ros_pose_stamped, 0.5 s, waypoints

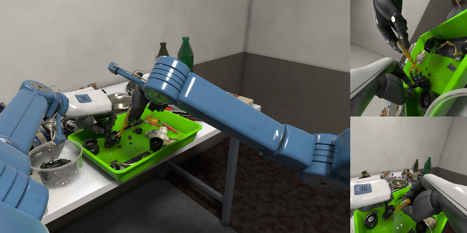R 833 -207 134, 51 15 -85, 58 -78 22, 0, tips 23 53 176, 33 81 178, 8 65 172, -14 61 80, -31 59 72. L 959 -167 51, 39 -38 -84, 19 93 -32, 0, tips 24 -54 176, 25 -80 178, 9 -64 89, -14 -61 79, -31 -59 73. Camera 205 203 492, 66 -61 -44, -68 -74 0
right_pose: {position: {x: 0.8333, y: -0.2073, z: 0.1341}, orientation: {x: 0.903, y: 0.328, z: 0.277, w: 0.019}}
right_gripper: {position: 0.0000}
right_thumb: {thumb_x: 0.0226, thumb_y: 0.0531, thumb_z: 0.1761}
right_index: {index_x: 0.0332, index_y: 0.0812, index_z: 0.1781}
right_middle: {middle_x: 0.0082, middle_y: 0.0655, middle_z: 0.1723}
right_ring: {ring_x: -0.0142, ring_y: 0.0607, ring_z: 0.0797}
right_little: {little_x: -0.0311, little_y: 0.0593, little_z: 0.0723}
left_pose: {position: {x: 0.9585, y: -0.1667, z: 0.0515}, orientation: {x: 0.060, y: 0.957, z: -0.183, w: 0.217}}
left_gripper: {position: 0.0000}
left_thumb: {thumb_x: 0.0243, thumb_y: -0.0535, thumb_z: 0.1760}
left_index: {index_x: 0.0250, index_y: -0.0802, index_z: 0.1775}
left_middle: {middle_x: 0.0094, middle_y: -0.0645, middle_z: 0.0894}
left_ring: {ring_x: -0.0143, ring_y: -0.0608, ring_z: 0.0794}
left_little: {little_x: -0.0312, little_y: -0.0594, little_z: 0.0726}

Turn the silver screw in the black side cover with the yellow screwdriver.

right_pose: {position: {x: 0.8380, y: -0.2077, z: 0.1298}, orientation: {x: 0.824, y: 0.498, z: 0.266, w: 0.055}}
right_thumb: {thumb_x: 0.0277, thumb_y: 0.0727, thumb_z: 0.1693}
right_index: {index_x: 0.0291, index_y: 0.0608, index_z: 0.1699}
right_middle: {middle_x: 0.0081, middle_y: 0.0649, middle_z: 0.1719}
right_ring: {ring_x: -0.0149, ring_y: 0.0604, ring_z: 0.0799}
right_little: {little_x: -0.0305, little_y: 0.0593, little_z: 0.0723}
left_pose: {position: {x: 0.9573, y: -0.1666, z: 0.0446}, orientation: {x: 0.061, y: 0.958, z: -0.180, w: 0.215}}
left_thumb: {thumb_x: 0.0282, thumb_y: -0.0765, thumb_z: 0.1680}
left_index: {index_x: 0.0277, index_y: -0.0543, index_z: 0.1664}
left_ring: {ring_x: -0.0148, ring_y: -0.0607, ring_z: 0.0792}
left_little: {little_x: -0.0306, little_y: -0.0593, little_z: 0.0728}
